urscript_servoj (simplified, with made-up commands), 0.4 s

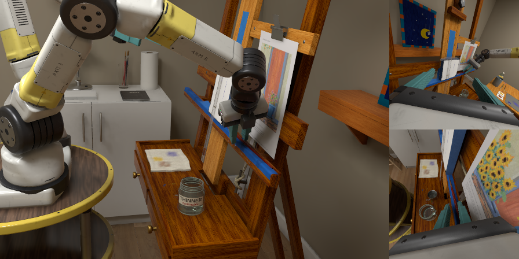R joints 54 29 47 98 10 56 68, 606 -203 1062, 19 59 -79, 97 -1 23, 23. L joints 15 -20 -26 135 66 72 65, 421 194 1259, 67 -70 -24, -71 -70 6, 110. Camera 211 -1227 1432, 24 92 -31, 97 -24 5
right: servoj([0.9479, 0.5117, 0.8257, 1.7125, 0.1676, 0.9720, 1.1861])
right: rq_move(203)
left: servoj([0.2650, -0.3449, -0.4463, 2.3515, 1.1545, 1.2604, 1.1273])
left: rq_move(0)

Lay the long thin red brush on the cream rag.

right: rq_move(255)
